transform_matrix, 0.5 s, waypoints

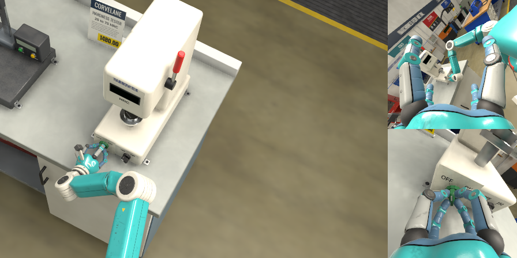R 604 -391 50, 68 -68 -28, -73 -60 -32, 14, tips 0 -14 123, 13 0 121, 0 13 122, -15 0 122. L 304 85 407, -12 -99 -7, -99 12 2, 126, tips 0 73 123, 73 0 123, 0 -73 123, -73 0 123. Camera -211 -171 1682, 42 -30 -85, -33 -93 17
right matrix: -0.053 -0.733 0.678 0.604 -0.420 -0.599 -0.681 -0.391 0.906 -0.321 -0.277 0.050; gripper: 0.014; thumb: 0.000 -0.014 0.123; index: 0.013 0.000 0.121; middle: 0.000 0.013 0.122; ring: -0.015 0.000 0.122
left matrix: 0.007 -0.992 -0.123 0.304 -0.071 0.122 -0.990 0.085 0.997 0.016 -0.070 0.407; gripper: 0.126; thumb: 0.000 0.073 0.123; index: 0.073 0.000 0.123; middle: 0.000 -0.073 0.123; ring: -0.073 0.000 0.123

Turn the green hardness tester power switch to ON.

right matrix: -0.651 -0.337 0.680 0.603 -0.733 0.047 -0.679 -0.391 0.197 -0.940 -0.277 0.049; gripper: 0.000; thumb: 0.000 -0.003 0.117; index: -0.001 0.000 0.113; middle: 0.000 -0.002 0.113; ring: -0.001 0.000 0.114
left matrix: 0.006 -0.992 -0.123 0.304 -0.070 0.122 -0.990 0.085 0.997 0.015 -0.069 0.407
